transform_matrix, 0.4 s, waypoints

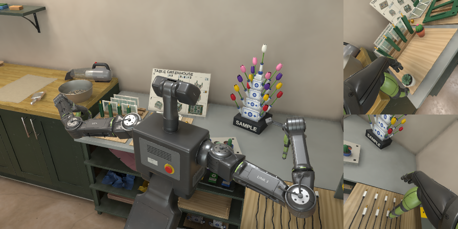R 331 -417 255, 0 0 -100, 100 0 0, 96, tips 15 -12 123, 21 106 124, 4 106 125, -13 107 122, -28 104 102. L 164 750 88, 1 0 -100, -99 16 -1, 57, tips 15 -11 124, 24 -83 125, 6 -83 125, -10 -40 66, -21 -39 60. Base. Camera -782 -531 1065, 71 47 -53, 54 -84 -1
right matrix: 0.000 1.000 0.000 0.331 1.000 0.000 -0.002 -0.417 -0.002 0.000 -1.000 0.255; gripper: 0.096; thumb: 0.015 -0.012 0.123; index: 0.021 0.106 0.124; middle: 0.004 0.106 0.125; ring: -0.013 0.107 0.122; little: -0.028 0.104 0.102
left matrix: -0.155 -0.988 0.007 0.164 -0.988 0.155 -0.004 0.750 0.003 -0.008 -1.000 0.088; gripper: 0.057; thumb: 0.015 -0.011 0.124; index: 0.024 -0.083 0.125; middle: 0.006 -0.083 0.125; ring: -0.010 -0.040 0.066; little: -0.021 -0.039 0.060
base: 0.000 0.000 0.000

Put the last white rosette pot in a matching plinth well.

right matrix: 0.000 1.000 0.000 0.331 1.000 0.000 -0.002 -0.417 -0.002 0.000 -1.000 0.256
left matrix: -0.146 -0.989 0.001 0.167 -0.989 0.146 0.000 0.750 0.000 -0.001 -1.000 0.050; thumb: 0.015 -0.010 0.124; middle: 0.006 -0.083 0.126
